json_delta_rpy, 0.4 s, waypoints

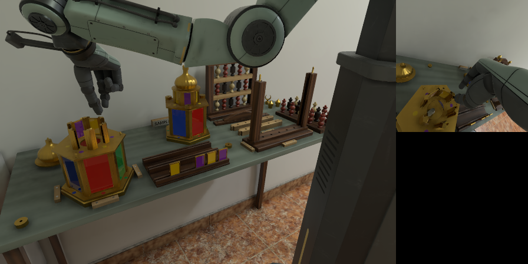R 93 606 222, 8 2 -100, 100 1 8, 8, tips 20 36 149, 21 74 150, 8 53 83, -13 49 75. Base. Camera -457 284 423, 89 12 -43, 13 -99 -1

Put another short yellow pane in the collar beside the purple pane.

{"arm": {"position": {"x": 9.5, "y": -115.4, "z": -57.0}, "rotation": {"roll": -0.7, "pitch": 2.7, "yaw": 19.8}, "thumb": {"thumb_x": 0.3, "thumb_y": 0.3, "thumb_z": 0.0}, "index": {"index_x": -0.4, "index_y": 1.7, "index_z": -0.1}, "middle": {"middle_x": 0.0, "middle_y": 0.3, "middle_z": 4.7}, "ring": {"ring_x": 0.0, "ring_y": -0.7, "ring_z": 3.7}}, "base": {"forward": -0.1, "left": 0.0, "turn_left": 0.0}}
